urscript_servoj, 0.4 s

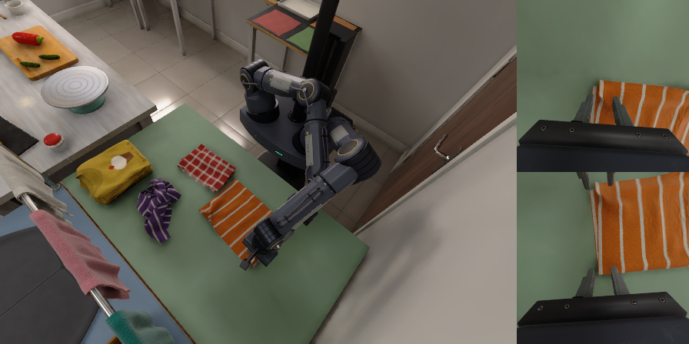R joints -80 88 -44 56 20 55 58, 415 300 849, 38 -4 -93, -8 -100 0, 29. L joints 19 49 18 77 -39 51 11, 595 279 848, 14 -5 -99, -5 -100 4, 35. Torso joints 496. Base. Camera 773 366 1747, -43 -29 -86, -65 75 7
servoj([-1.3940, 1.5322, -0.7739, 0.9756, 0.3509, 0.9539, 1.0189]) # right
rq_move(187) # right
servoj([0.3253, 0.8534, 0.3074, 1.3378, -0.6734, 0.8949, 0.1943]) # left
rq_move(173) # left
set_torso([0.496])
set_base([0.000, 0.000, 0.0000])

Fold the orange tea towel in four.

servoj([-1.3778, 1.5702, -0.7611, 0.9806, 0.3546, 0.9072, 1.0217]) # right
servoj([0.3274, 0.9014, 0.2859, 1.3358, -0.6893, 0.8454, 0.2039]) # left
set_base([0.000, 0.000, -0.0001])
